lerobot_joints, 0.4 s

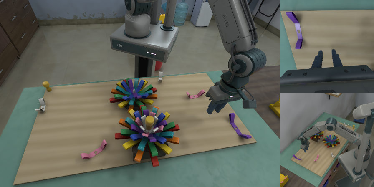R joints -52 51 0 80 0 49 16, 434 479 87, 0 0 -100, 59 -81 0, 26. Torso joints 592. Base. Camera 866 318 545, -64 -22 -74, -36 93 4
{"j1.pos": -52.3, "j2.pos": 51.0, "j3.pos": -0.3, "j4.pos": 80.2, "j5.pos": 0.1, "j6.pos": 48.9, "j7.pos": 16.2, "grip.pos": 24, "t1.pos": 592.2, "forward.pos": 0.0, "left.pos": 0.0, "turn_left.pos": 0.0}

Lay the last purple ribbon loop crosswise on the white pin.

{"j1.pos": -57.5, "j2.pos": 63.3, "j3.pos": -0.7, "j4.pos": 56.9, "j5.pos": 0.7, "j6.pos": 59.7, "j7.pos": 23.3, "grip.pos": 24, "t1.pos": 592.1, "forward.pos": -0.2, "left.pos": 0.0, "turn_left.pos": 0.0}
